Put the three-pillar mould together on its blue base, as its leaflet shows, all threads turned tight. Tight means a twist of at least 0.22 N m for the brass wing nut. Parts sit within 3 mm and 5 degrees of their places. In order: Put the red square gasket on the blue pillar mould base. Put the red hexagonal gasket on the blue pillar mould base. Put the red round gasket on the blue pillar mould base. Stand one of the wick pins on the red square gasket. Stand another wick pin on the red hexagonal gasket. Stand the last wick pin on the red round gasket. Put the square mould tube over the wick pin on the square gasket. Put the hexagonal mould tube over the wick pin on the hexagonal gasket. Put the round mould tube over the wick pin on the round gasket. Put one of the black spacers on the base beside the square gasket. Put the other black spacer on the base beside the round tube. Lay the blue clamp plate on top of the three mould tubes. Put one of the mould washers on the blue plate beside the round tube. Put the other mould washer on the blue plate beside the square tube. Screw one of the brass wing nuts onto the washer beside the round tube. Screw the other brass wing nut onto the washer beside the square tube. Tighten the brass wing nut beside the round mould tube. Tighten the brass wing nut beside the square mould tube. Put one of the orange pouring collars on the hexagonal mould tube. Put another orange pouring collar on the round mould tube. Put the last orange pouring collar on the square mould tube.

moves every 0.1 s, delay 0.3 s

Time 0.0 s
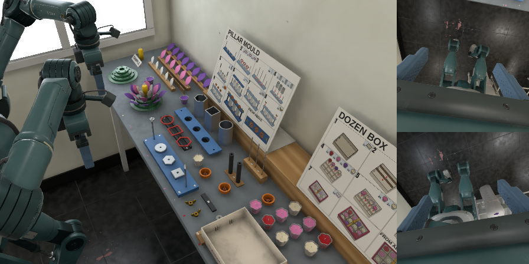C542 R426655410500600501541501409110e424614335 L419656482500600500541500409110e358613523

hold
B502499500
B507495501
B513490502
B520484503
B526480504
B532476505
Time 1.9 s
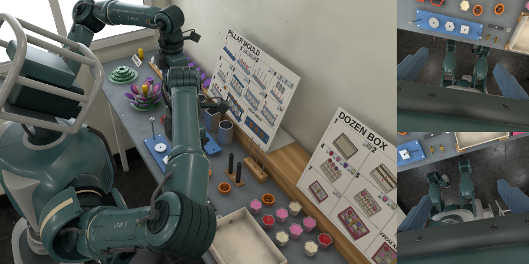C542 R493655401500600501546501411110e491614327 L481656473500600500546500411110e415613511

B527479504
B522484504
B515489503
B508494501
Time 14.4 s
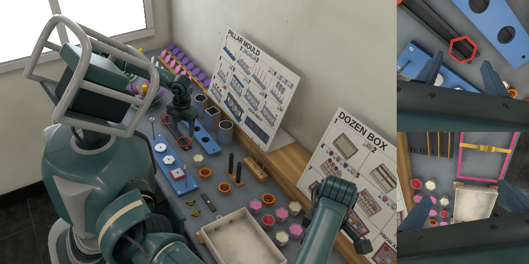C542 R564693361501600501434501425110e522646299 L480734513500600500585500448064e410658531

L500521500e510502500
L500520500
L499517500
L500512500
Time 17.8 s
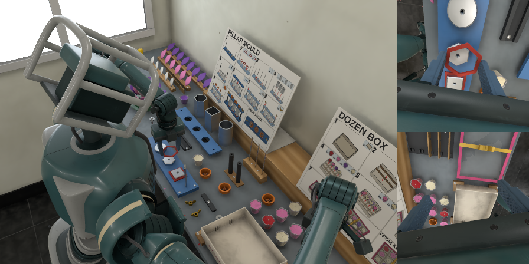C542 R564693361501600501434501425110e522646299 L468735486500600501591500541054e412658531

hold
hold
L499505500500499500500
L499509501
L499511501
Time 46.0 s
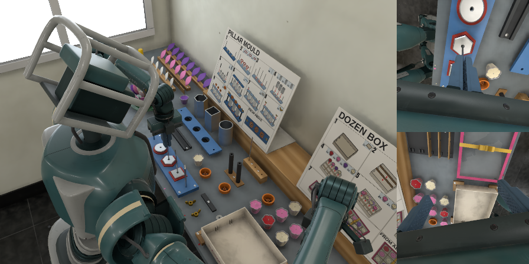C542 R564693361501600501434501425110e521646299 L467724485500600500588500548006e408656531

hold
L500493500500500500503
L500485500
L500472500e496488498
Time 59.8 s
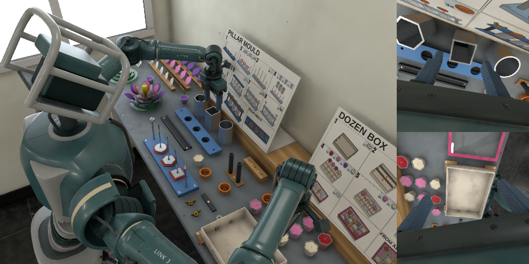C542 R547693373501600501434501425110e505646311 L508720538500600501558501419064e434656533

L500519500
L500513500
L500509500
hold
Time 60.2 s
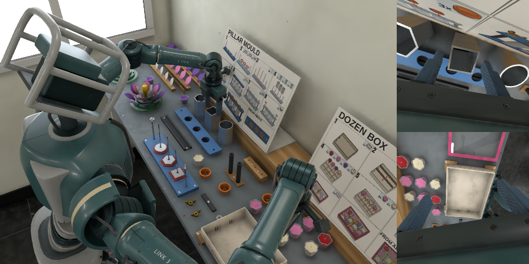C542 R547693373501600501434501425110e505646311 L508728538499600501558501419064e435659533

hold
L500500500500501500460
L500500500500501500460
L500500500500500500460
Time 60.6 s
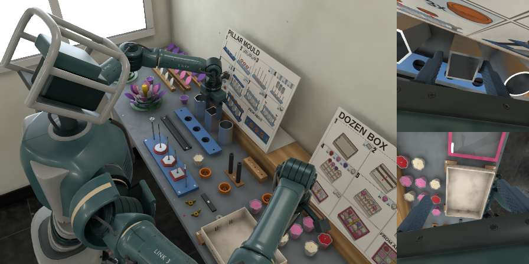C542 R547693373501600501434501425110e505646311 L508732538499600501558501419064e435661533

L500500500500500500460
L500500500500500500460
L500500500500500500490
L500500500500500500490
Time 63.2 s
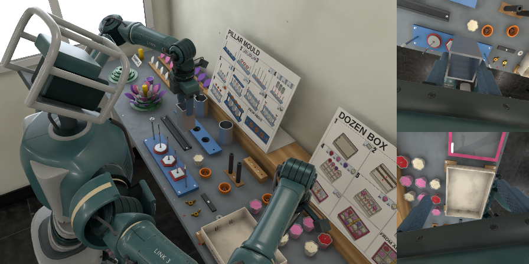C542 R547693373501600501434501425110e505646311 L484686484500600501551501414045e426636532

L493512483
L497506492
L499502497
hold
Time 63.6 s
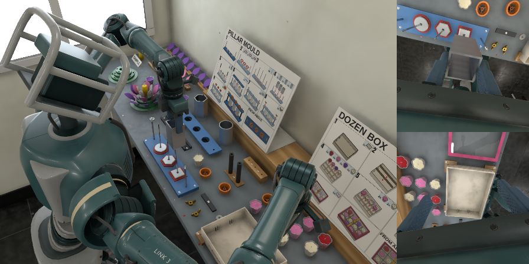C542 R547693373501600501434501425110e505646311 L477691470500600501548501413045e431633529

hold
L500504500
L500510500
L500518501500501500500
L500525501
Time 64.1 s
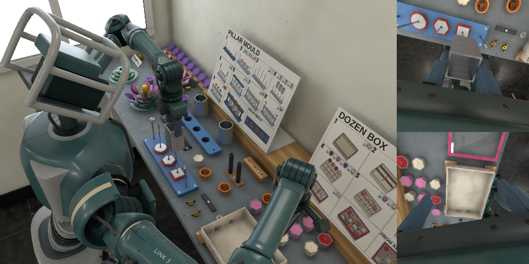C542 R547693373501600501434501425110e505646311 L476692468500600500548500413045e432634528

L501530500
L500532500e506512501
L500532500
L500532500
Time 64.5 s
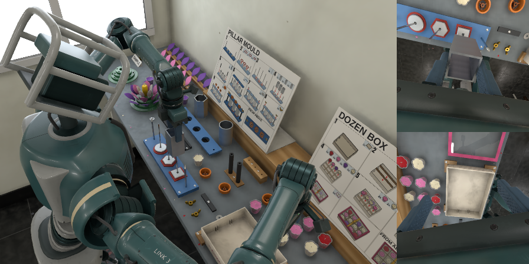C542 R547693373501600501434501425110e505646311 L476699468500600500548500412045e433637529

L500531500
L500528500
L500521500
L500514500500501499500
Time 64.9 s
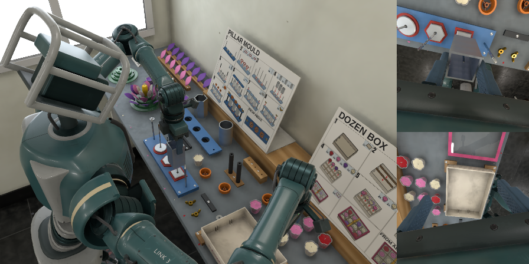C542 R547693373501600501434501425110e505646311 L476712468500600500548500412045e436644530

L500508501
L500506500500500500500
L500505500
L500506500
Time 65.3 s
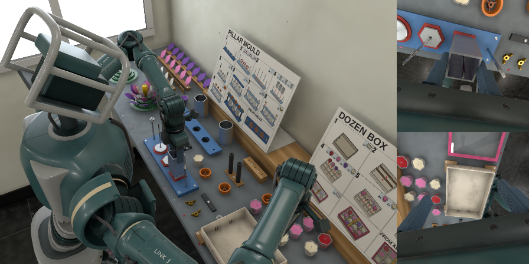C542 R547693373501600501434501425110e505646311 L476723468500600500547500412045e438649530

L500505500
L500504500
hold
hold
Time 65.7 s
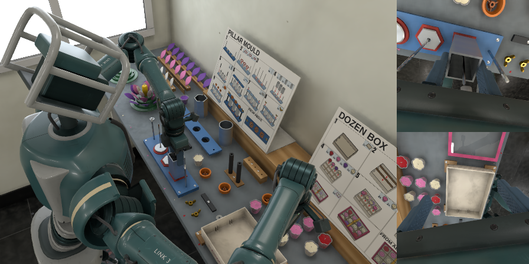C542 R547693373501600501434501425110e505646311 L476726468500600500547500412045e438650530

L500502500500500500510
L500502500500500500508
hold
hold
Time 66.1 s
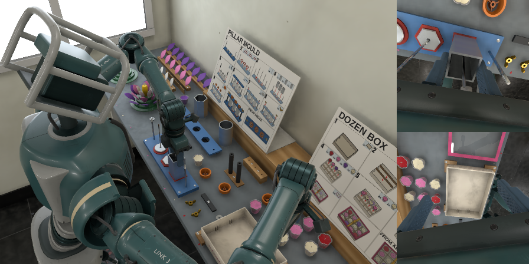C542 R547693373501600501434501425110e505646311 L476726468500600500547500412045e439651530

L500500500
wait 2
L500493500500500500503
L500485500e496489501
L500471503500499500500e492483501
L501458507500497500500e486479503
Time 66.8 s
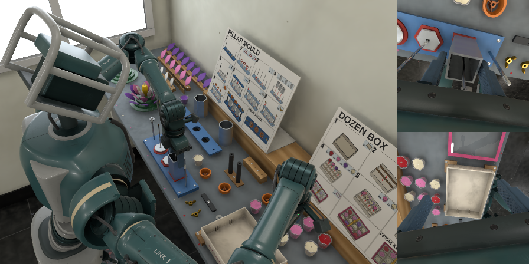C542 R547693373501600501434501425110e505646311 L476727468500600500547500412053e439651530

L504450517500492500500e478477506
L507449529500486500500e473479507
L510457544500479500500e468486510
L512467556500473500500e468494511
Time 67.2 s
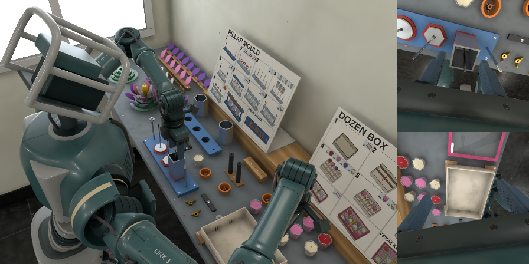C542 R547693373501600501434501425110e505646311 L477715470500600500549500413056e435645531

L513482563500470501500e473501510
L514492566500468501500e478506509
L514499567500468500500e484506506
L514503568501468500500
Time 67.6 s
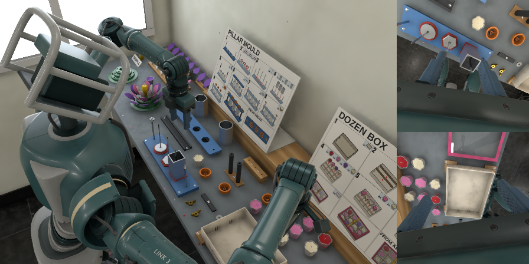C542 R547693373501600501434501425110e505646311 L481697487501600500572500431056e422639535

L515509567501468500500
L515517567501468500500
L515529568501468500500
L514538565501469500500
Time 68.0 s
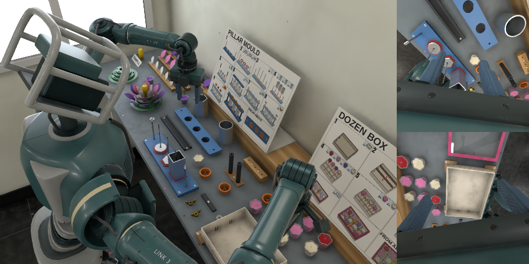C542 R547693373501600501434501425110e505646311 L487695516500600500596500471056e415641538

L513542557501473500500
L511539547502478500500
L508530533502485500500
L505519520501491499500
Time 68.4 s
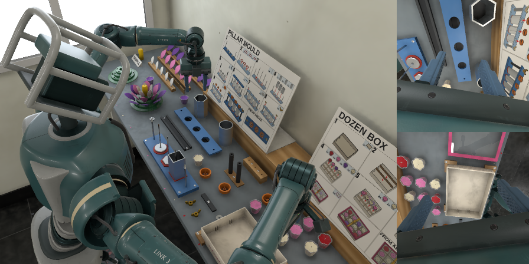C542 R547693373501600501434501425110e505646311 L492704541499600500599501512056e418647538

L503509509501496499500
hold
hold
hold
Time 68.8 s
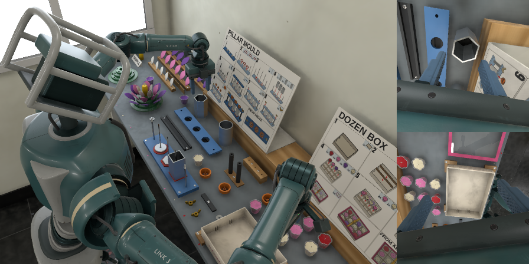C542 R547693373501600501434501425110e505646311 L496718559499600500591501541056e425654537

L500505500
L500510500
L500515500e504503500
L500516500
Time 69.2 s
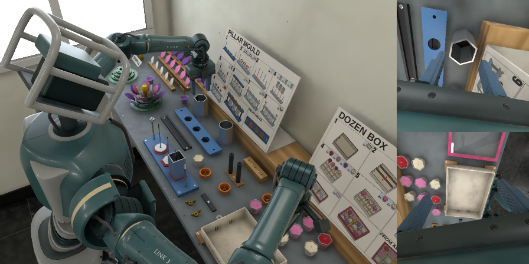C542 R547693373501600501434501425110e505646311 L496719560499600501591500542056e425654537

L500513500
L500511500
L500512500
L500514500
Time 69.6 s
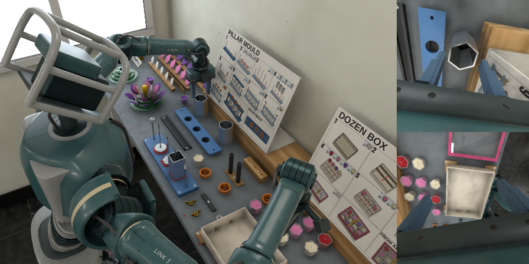C542 R547693373501600501434501425110e505646311 L496724560499600501591500542056e426656537

L500512500
L501508500
hold
L500501500
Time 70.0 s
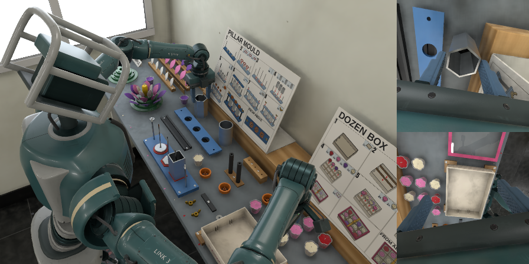C542 R547693373501600501434501425110e505646311 L496729560499600501591500542056e426658537

hold
L500500500500500500460
L500500500500500500460
L500500500500500500460
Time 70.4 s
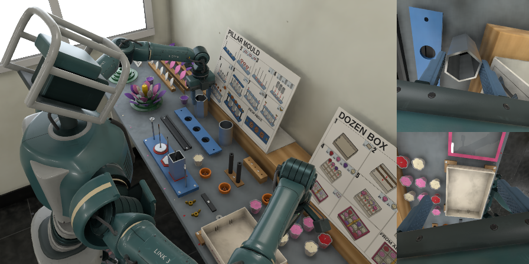C542 R547693373501600501434501425110e505646311 L496732560499600501591500542056e427659537

L500500500500500500490
L500500500500500500490
L500500500500500500490
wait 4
L500494500
L500486499
L498472494
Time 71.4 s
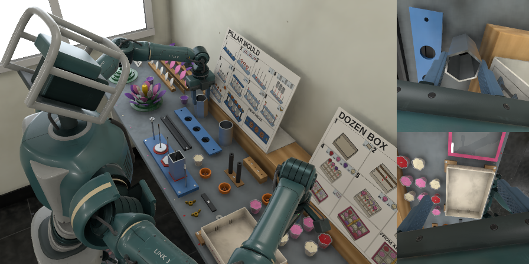C542 R547693373501600501434501425110e505646311 L496732560499600501591500542049e427659537

L494460486
L490450475500499500500
L486446463
L482444451499499501500e475472501
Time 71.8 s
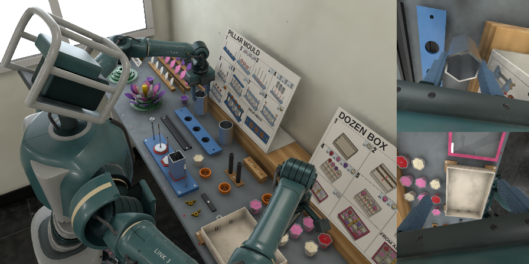C542 R548693373501600501434501425110e505646311 L496724558499600501591500542049e425656538

L478446443499498501500e476473499
L476453438e479478498
L476462437499498501500e484482497
L476476438499498501500
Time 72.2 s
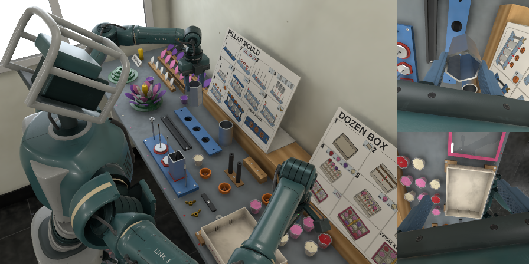C542 R547693373501600501434501425110e505646311 L490704544500600501590500543049e416646539

L476487437
L476495438499498500500
L478500440
L481507448499499501500e508489495
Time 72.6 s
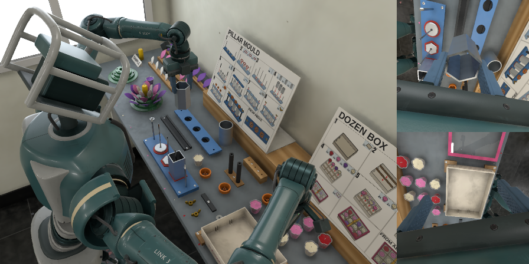C542 R547693373501600501434501425110e505646311 L480687518500600501589500546049e408638538

L484513457500499501500
L489514470
L493512482
L497507492
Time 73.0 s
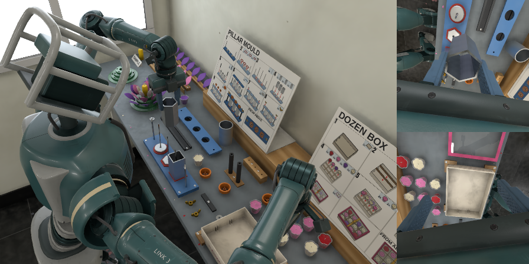C542 R547693373501600501434501425110e505646311 L470688492500600501588499547049e409634536

hold
hold
hold
L500504500
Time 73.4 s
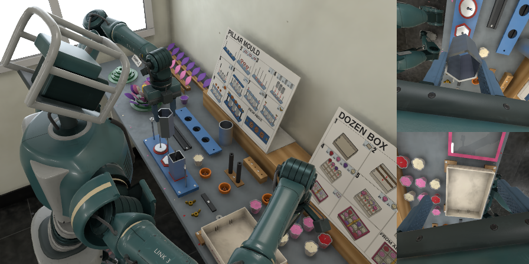C542 R547693373501600501434501425110e505646311 L467692485500600501588500548049e412633535

L500510500
L500518500
L500525500
L500530500
L499532500e505511503
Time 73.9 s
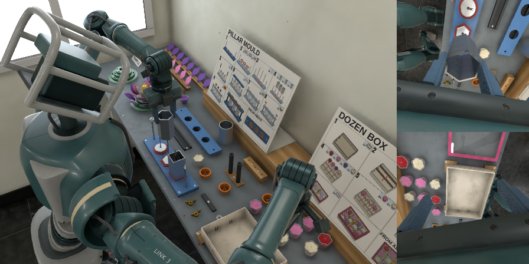C542 R547693373501600501434501425110e505646311 L467695485500600501588500548049e413634536

L500532500e505511503
L500532499499500499500e506512502
L500531499
L500528500
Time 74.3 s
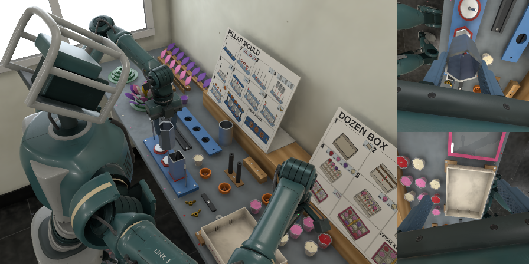C542 R547693373501600501434501425110e505646311 L467708485500600501588500548049e415638537

L500521500
L500514500
L500509500
L500506500
